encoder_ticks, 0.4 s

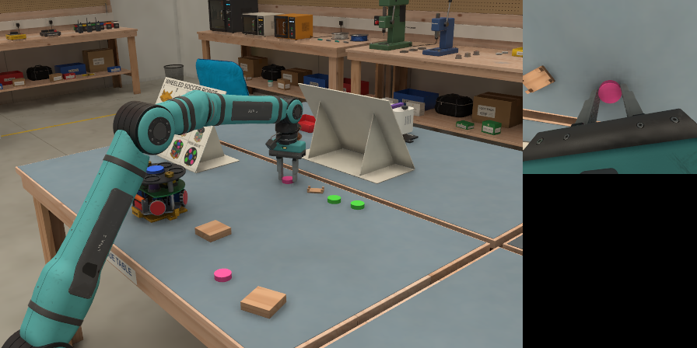R joints -14 33 69 0 78 -16, 943 222 19, 0 0 -100, -50 87 0, 38. Base. Camera -100 -1189 670, 52 78 -34, 82 -57 -4
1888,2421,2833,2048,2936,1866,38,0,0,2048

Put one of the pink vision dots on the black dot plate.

1881,2392,2840,2048,2955,1870,29,0,0,2048
